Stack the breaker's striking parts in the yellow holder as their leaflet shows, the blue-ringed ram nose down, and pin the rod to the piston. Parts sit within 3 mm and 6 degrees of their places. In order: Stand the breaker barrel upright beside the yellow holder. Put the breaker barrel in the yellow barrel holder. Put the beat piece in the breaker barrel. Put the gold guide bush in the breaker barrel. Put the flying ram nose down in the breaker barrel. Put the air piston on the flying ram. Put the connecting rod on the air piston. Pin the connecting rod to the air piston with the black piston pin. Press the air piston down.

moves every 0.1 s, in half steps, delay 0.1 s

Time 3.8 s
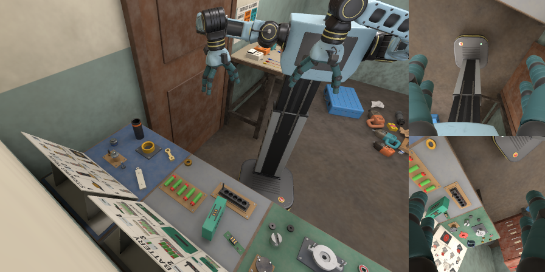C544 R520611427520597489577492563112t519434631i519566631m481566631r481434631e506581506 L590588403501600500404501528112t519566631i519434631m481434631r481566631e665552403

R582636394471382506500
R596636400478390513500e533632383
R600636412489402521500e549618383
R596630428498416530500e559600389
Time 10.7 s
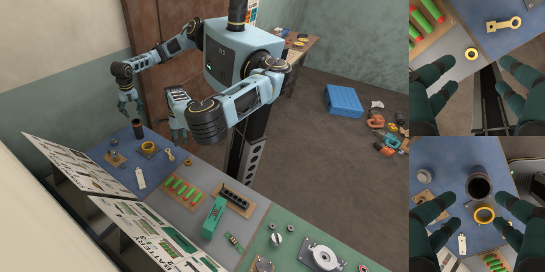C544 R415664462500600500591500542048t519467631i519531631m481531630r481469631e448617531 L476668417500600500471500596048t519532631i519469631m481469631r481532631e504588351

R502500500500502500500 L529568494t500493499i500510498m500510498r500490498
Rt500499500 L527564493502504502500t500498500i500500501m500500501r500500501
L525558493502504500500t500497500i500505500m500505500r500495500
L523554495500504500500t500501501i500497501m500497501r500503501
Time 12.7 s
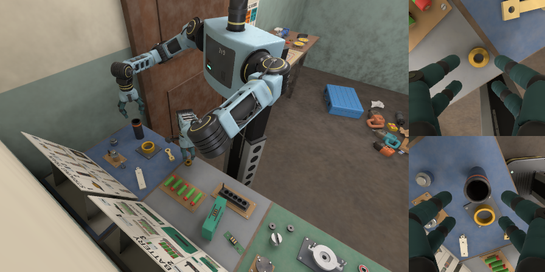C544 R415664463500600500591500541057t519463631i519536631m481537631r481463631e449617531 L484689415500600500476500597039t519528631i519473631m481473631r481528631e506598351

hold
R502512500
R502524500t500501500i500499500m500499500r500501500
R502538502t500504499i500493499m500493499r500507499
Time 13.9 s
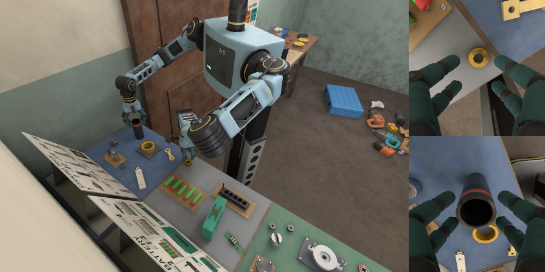C544 R415682464501600500591499541047t519468631i519532631m481532631r481468631e452621530 L484689415500600500476500597039t519528631i519473631m481473631r481528631e506598351

R502522500t500512500i500488500m500488500r500512500
R504514501t500503499i500495499m500496499r500505499
R504506499t500510496i500484494m500484494r500516494
Rt500520491i500469485m500470486r500530486
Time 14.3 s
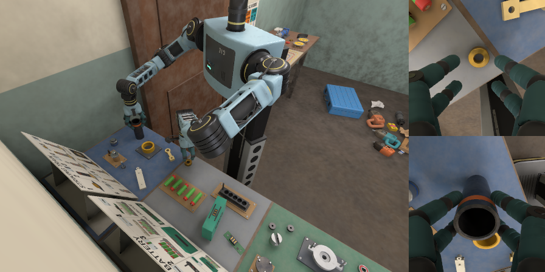C544 R415685464500600500591500540030t519476631i519523631m481523631r481477631e452622530 L484689415500600500476500597039t519528631i519473631m481473631r481528631e506598351

Rt500527488i500462479m500462479r500539479
Rm500464480 L502498498
hold
Rt499524489
hold
R504492499
R504482499t499522491i500466482m500467483r500534482
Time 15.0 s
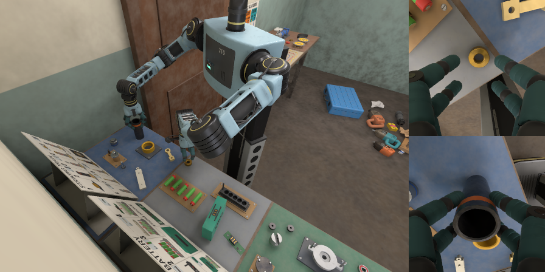C544 R415685464500600500591500541027t520478629i519522630m481521630r481479630e452622530 L484689415500600500476500597039t519528631i519473631m481473631r481528631e506598351

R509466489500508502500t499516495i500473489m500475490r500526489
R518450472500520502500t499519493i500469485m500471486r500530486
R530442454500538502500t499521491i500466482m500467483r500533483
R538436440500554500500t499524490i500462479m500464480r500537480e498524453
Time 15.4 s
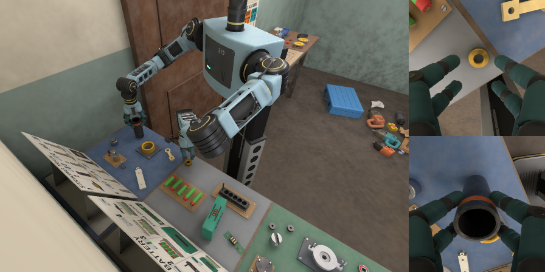C544 R417679460500600500595500532027t519478630i519522630m481521630r481479630e451622529 L484689415500600500476500597039t519528631i519473631m481473631r481528631e506598351

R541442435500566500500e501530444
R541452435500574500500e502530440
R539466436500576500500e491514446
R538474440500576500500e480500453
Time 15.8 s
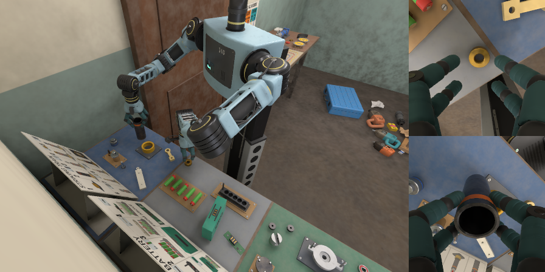C544 R423671449500600500600501492000t519491625i519504624m481505624r481495625e451627520 L484689415500600500476500597039t519528631i519473631m481473631r481528631e506598351

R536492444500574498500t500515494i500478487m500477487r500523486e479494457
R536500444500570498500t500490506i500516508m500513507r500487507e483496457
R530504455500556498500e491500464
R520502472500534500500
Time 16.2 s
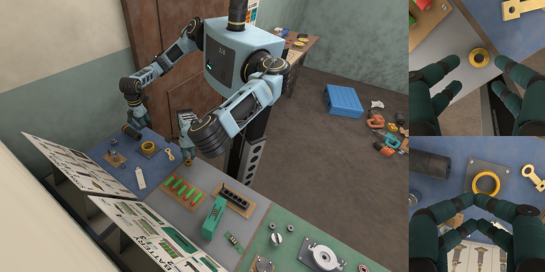C544 R429670440500600501589500454007t519486629i519510628m481511629r481489629e449626513 L484689415500600500476500597039t519528631i519473631m481473631r481528631e506598351

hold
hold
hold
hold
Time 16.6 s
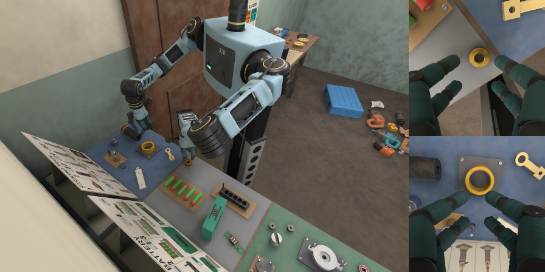C544 R430670439500600501585500448019t519482631i519518631m481518631r481483631e448626512 L484689415500600500476500597039t519528631i519473631m481473631r481528631e506598351

R499500504500498500500t500499500i500501500m500501500r500498500
R495502507500494500500t500496500i500504500m500504500r500496500
R486504516502488502500
R475508525502480502500t500495500i500505500m500505500r500495500
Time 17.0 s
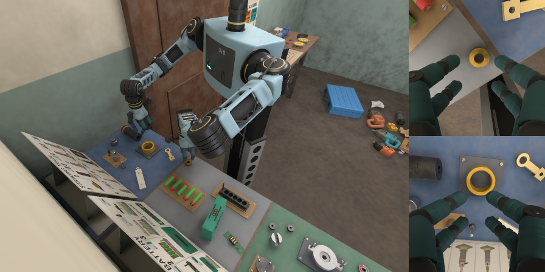C544 R429671440500600501587501450025t519479631i519520631m481520631r481480631e448626513 L484689415500600500476500597039t519528631i519473631m481473631r481528631e506598351

R465512536502470502500m500504500
R456514545502462502500t500495500i500505500m500505500r500495500
R449516550503452504500m500504500
R445516553505442505500t500495500i500506500m500505500r500495500
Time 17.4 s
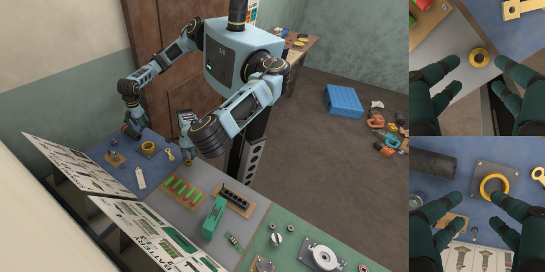C544 R422673446498600502595502469035t519474631i519525631m481525631r481475631e447623518 L484689415500600500476500597039t519528631i519473631m481473631r481528631e506598351

R442518557507432505500m500504500
R442518559507426505500t500495500i500505500m500505500r500495500
R442520559509422505500
R442520557509420505500t500495500i500505500m500505500r500494500
